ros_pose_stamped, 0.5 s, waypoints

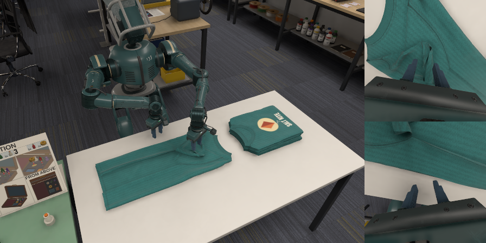R 441 -34 80, 0 -1 -100, 45 -89 1, 40. L 615 115 82, -1 1 -100, 44 -90 -1, 40. Base. Camera 1448 -354 1084, -68 32 -66, 43 90 -1
right_pose: {position: {x: 0.4414, y: -0.0337, z: 0.0801}, orientation: {x: 0.973, y: 0.230, z: -0.003, w: 0.004}}
right_gripper: {position: 0.0397}
left_pose: {position: {x: 0.6149, y: 0.1152, z: 0.0819}, orientation: {x: -0.974, y: -0.226, z: 0.002, w: 0.004}}
left_gripper: {position: 0.0396}
base: {forward: 0.0000, left: 0.0000, turn_left: 0.000}

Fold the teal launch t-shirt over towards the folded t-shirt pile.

right_pose: {position: {x: 0.4330, y: -0.0084, z: 0.0788}, orientation: {x: 0.953, y: 0.302, z: -0.003, w: 0.005}}
left_pose: {position: {x: 0.6131, y: 0.1128, z: 0.0814}, orientation: {x: -0.953, y: -0.303, z: 0.002, w: 0.001}}
